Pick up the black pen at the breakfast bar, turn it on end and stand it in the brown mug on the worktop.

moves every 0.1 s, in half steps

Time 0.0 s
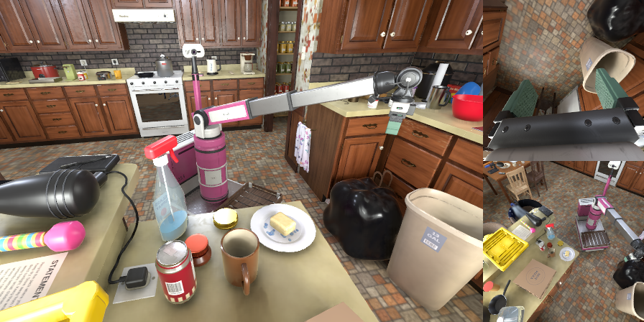C529 R645584456501600500555500583094e625542470

R500498500
R488498497
R471498493500502500500
R443496487500502498500
R416496482
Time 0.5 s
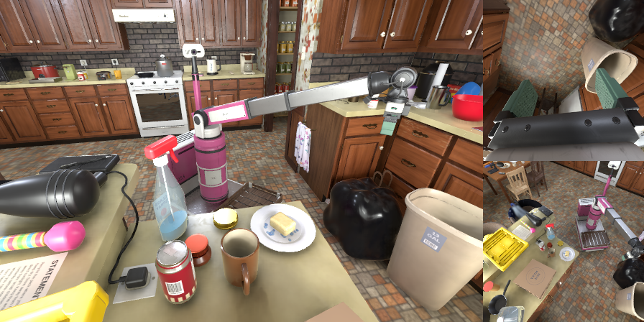C529 R638583454501600499556500583094e620542469

R393494476498496498500
R385494472498490498500
R383494473498486498500
R383492473498482500500
R383492473496480500500
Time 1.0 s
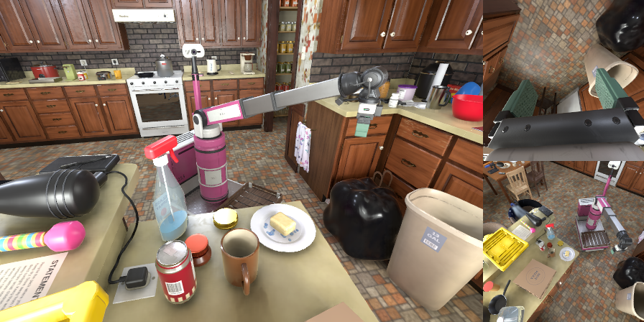C529 R608582448503600498547501588094e592542465

R383492473496480500500
R385492474498480498500
R385492472498480500500
R383490473496482500500
R383490473496482500500
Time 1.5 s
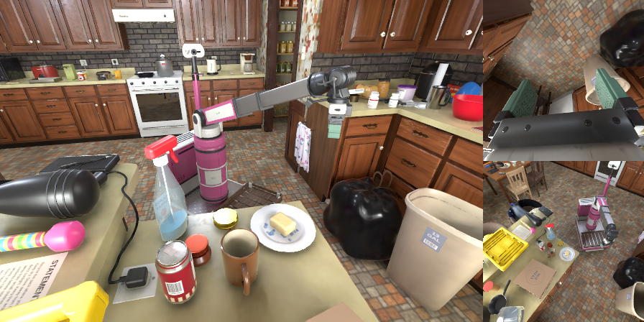C529 R579580440504600495531503595094e564541460

R383490475496482500500
R385492472496482500500
R385490472496482500500
R385490472496484500500
R385490474498484502500
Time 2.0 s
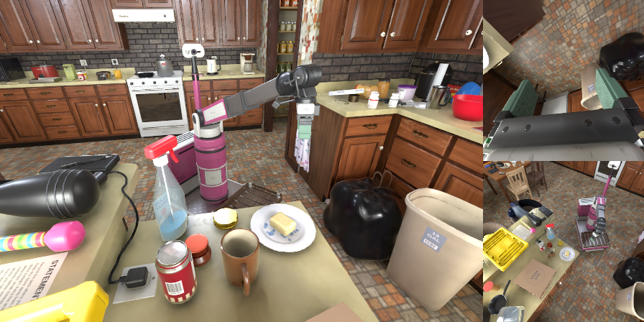C529 R549578433505600493516506599094e536539456

R385490474498484502500
R385490472496484502500
R383490473496484502500
R383490475496484502500
R383490475496484504500
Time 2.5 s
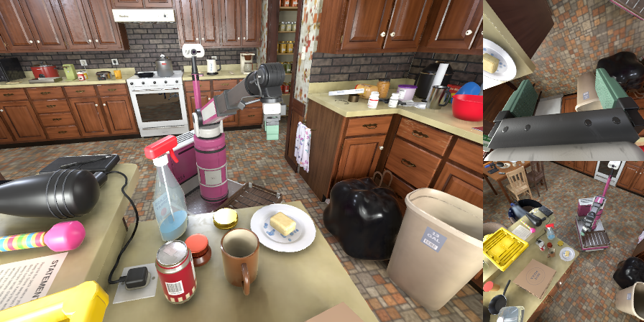C529 R519576426505599491501509600094e509538452

R385490474496486504500
R385490472498486504500
R385490472498486502500
R385492472498486504500
R385492474498486504500
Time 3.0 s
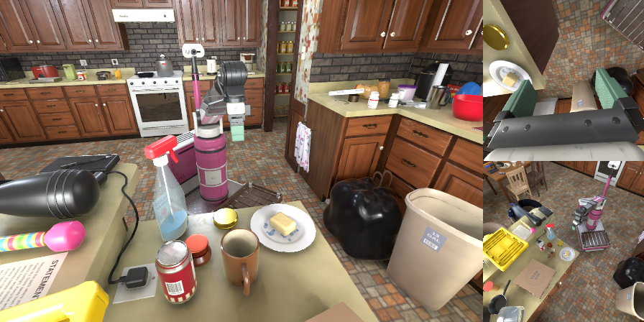C529 R489574419503599490488510599094e483536447

R383492475498486504500
R383492475498484504500
R385492474500484504500
R385492474500486504500
R385492472500486504493
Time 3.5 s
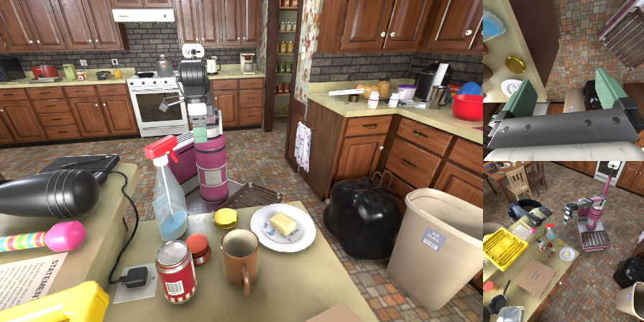C529 R459573413502599490475510596094e458535441

R383494473500486504500
R385494474500486504485
R385496474500486504500
R385496474502484504492
R385496474502484504500
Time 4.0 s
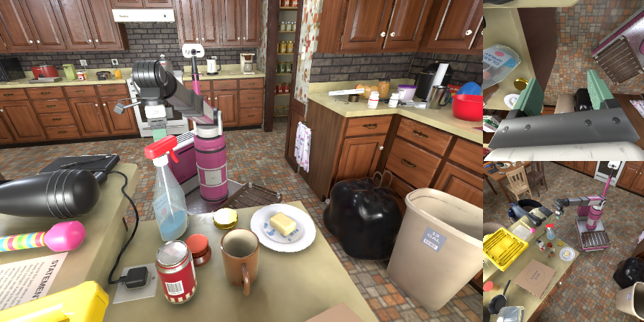C529 R429572405501600492462508592071e432534433

R385498474502484504493
R385500474502484504500
R385500474504484504496
R385500476504484504500
R385502476504482502500
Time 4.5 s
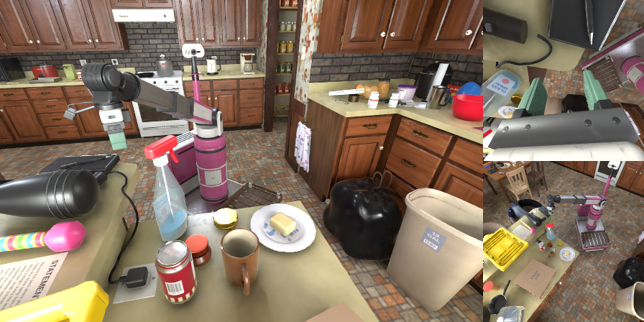C529 R399573399500600495449504586060e406534425

R385504476504484502500
R385506474504488502500
R389510476504492502500
R393512478504496500500
R412510482504502500500
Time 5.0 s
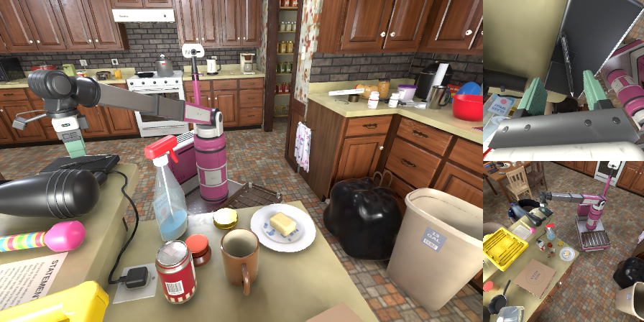C529 R371576392500600499442501581060e379536417

R434508486504504500500
R463504491
hold
hold
hold
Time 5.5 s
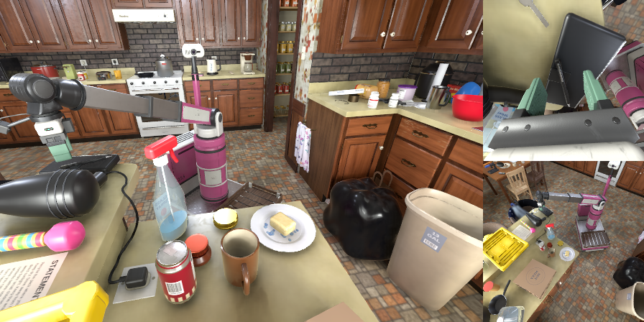C529 R364577391500600500443500582060e370537413

hold
hold
hold
R504496502
R506494501
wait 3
R495506492500500500494
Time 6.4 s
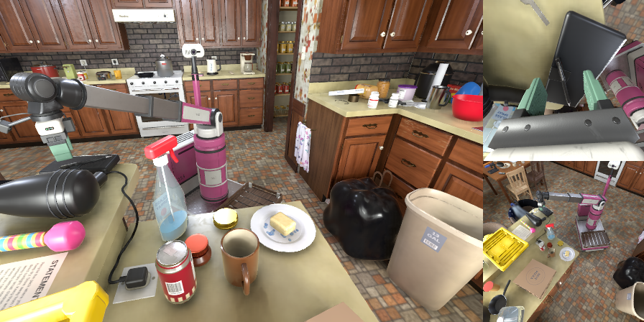C529 R364577391500600500443500582060e371537414

R489516485500500500478
R488532483
R493540489500500500496
R497536494
R500524498
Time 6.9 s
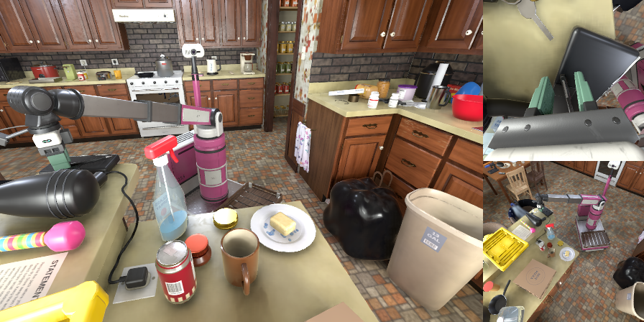C529 R362585387501600500443500582036e369544410

R502510502
hold
hold
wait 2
R502496500500500500464
hold
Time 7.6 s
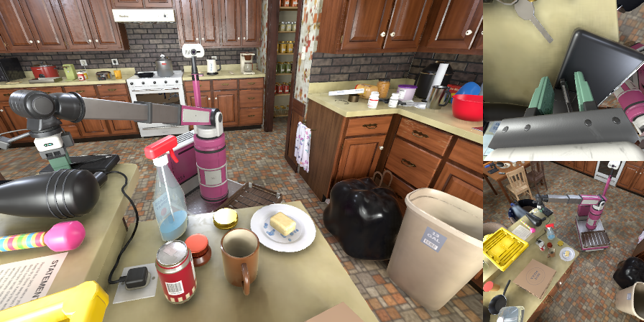C529 R362587387500600500443500582028e369546410

hold
hold
R502494502
R502478502
R504458500
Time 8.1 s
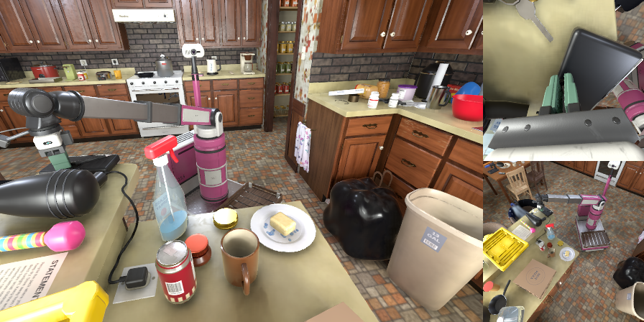C529 R362584387501600500443500582008e369544410

R518432494496498502500
R535414487492496503500
R556408481490494505500
R572412477492492505500
R582420478492492505500
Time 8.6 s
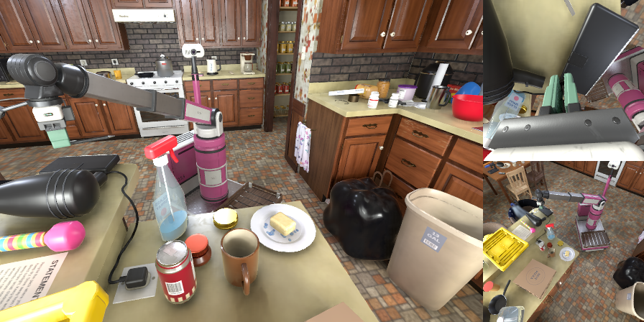C529 R374564383497600494439503579008e379527409

R591426480493494507500
R595432481495496509500
R597434481495498513500
R599438483495500514500
R601440485495502514500
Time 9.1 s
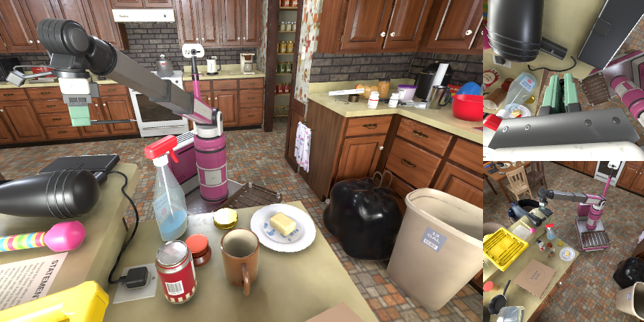C529 R397547378488599489437501578008e403512406

R601446485495502514500
R601446483495504516500
R603450480494504519500
R604454478494506519500
R606460474494506519500
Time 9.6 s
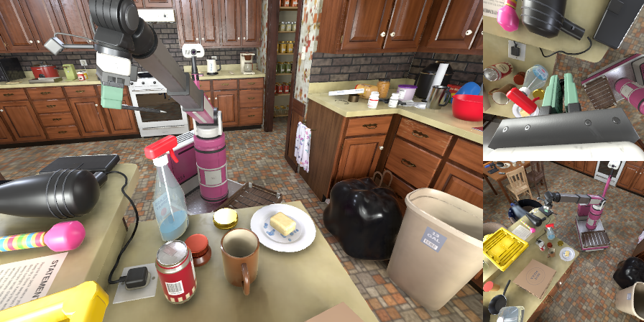C529 R423535373472595486441495581008e433502403

R606464468494508521500
R605472462492508521500
R603478458490508521500
R598488453490508521500
R590494452492510521500
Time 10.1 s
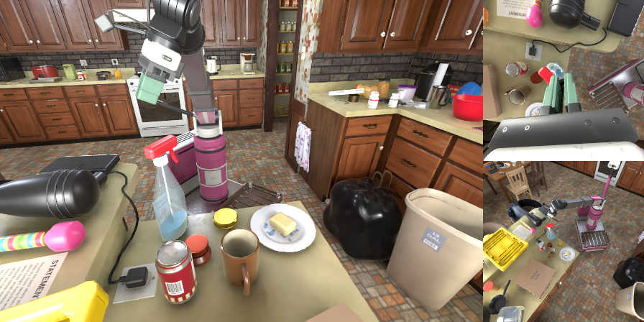C529 R449530363454587481448491585008e464499395

R571500459494508519500
R548500471493506513500
R523500486
R510498495498500502500
R502498502
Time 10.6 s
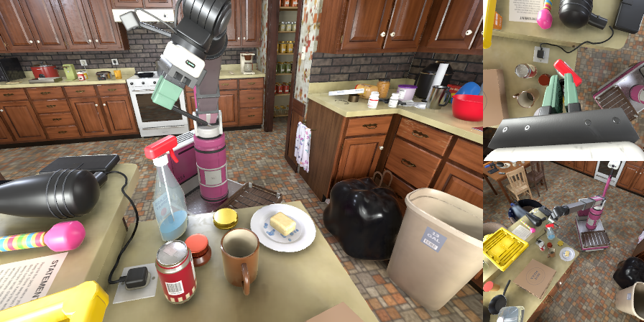C529 R457531357447582480452490587008e478502389

hold
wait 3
R500498502
R498498502
hold
hold
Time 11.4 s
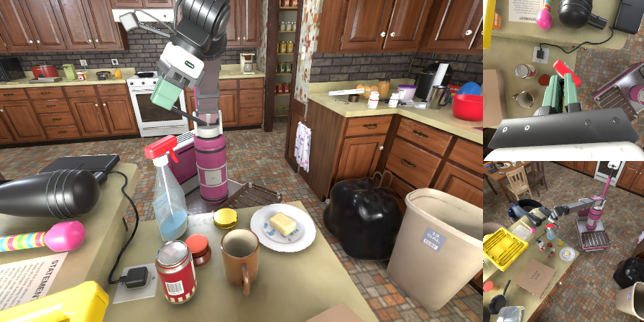C529 R456531357447582480452490587008e477502389

hold
R517500492498502504500
R532502481497504508500
R551510461491506515500
R559518446488508521500
R566528436486508525500
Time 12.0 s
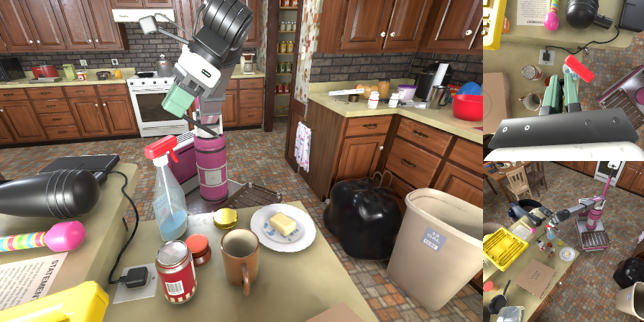C529 R465534350439576478457490590008e489507383

R564536430484508528500
R560546428482508528500
R556552429481506530500
R550556433479504530500
R544562438479502530500
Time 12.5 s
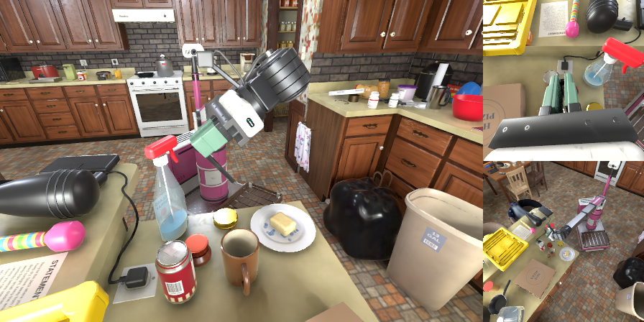C529 R480546332421554473464495593008e510528368

R535570445479500530500
R530576453481498530500
R521586468486496523500
R514594481493496515500
R507594491
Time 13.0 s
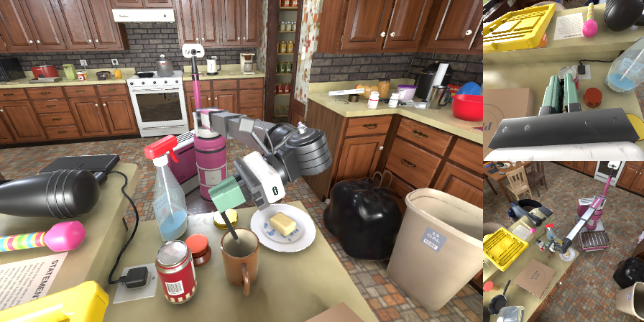C529 R486567322412532465463500593008e520557362

R504584498
R502564502
R500544502
R500528502
R500518502
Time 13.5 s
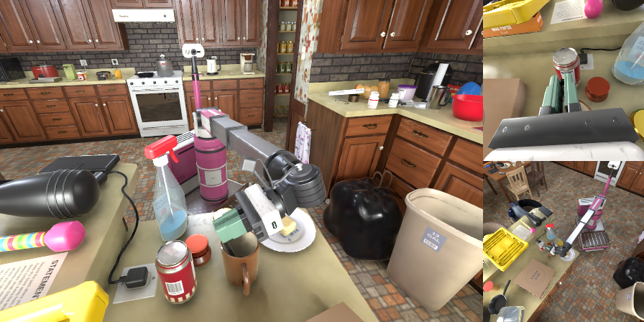C529 R486583321412531465463500593008e520572362

R502508502
hold
R502498502
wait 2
R502496502500498500528
hold
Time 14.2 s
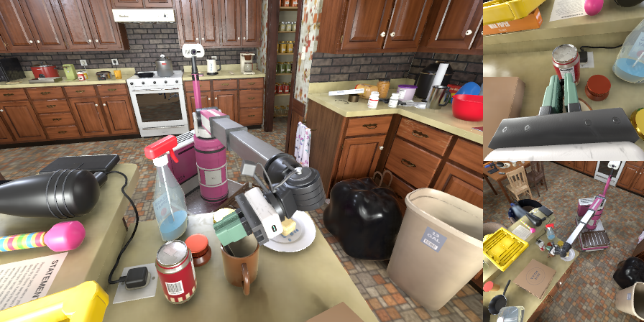C529 R487585321412531465463500593008e520573362

hold
hold
R506494503498500500505
R517486508
R534474515500500500532
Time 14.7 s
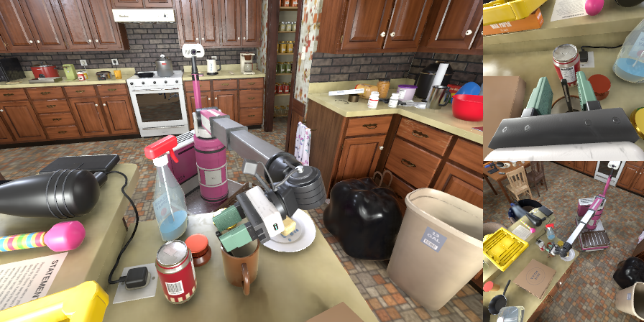C529 R488584322412531464462500593041e522573363

R552462521
R567452526500500500524
R573444529
R571442530
R567442528
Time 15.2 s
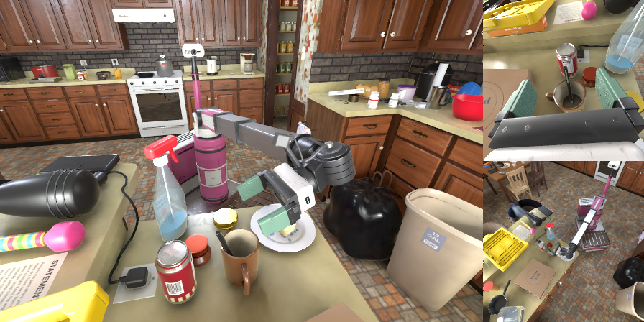C529 R503573328412531464462500593094e536562368

R552450521
R540462516
R523476510
R511488505
hold
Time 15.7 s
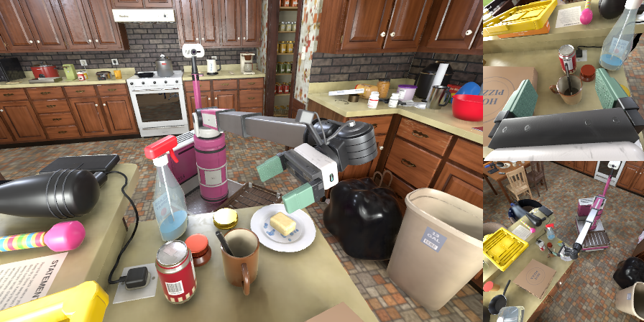C529 R512565331412531464462500593094e544555371

hold
hold
hold
R502496502
hold
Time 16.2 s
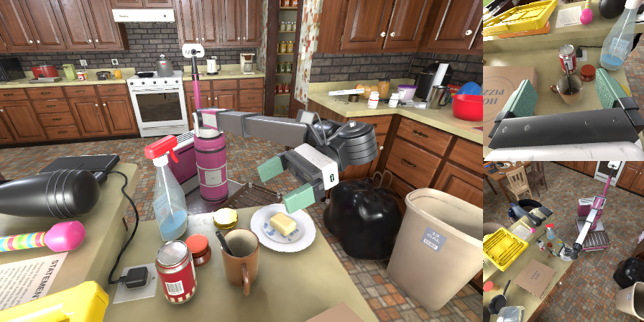C529 R512565331412531464462500593094e544555371

hold
hold
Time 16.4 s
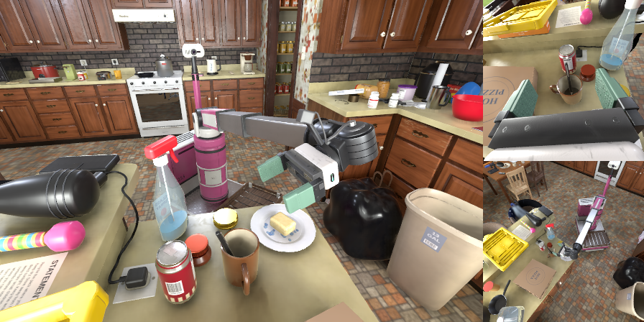C529 R512565331412531464462500593094e544555371

hold
hold
hold
hold
hold
R500498502
done
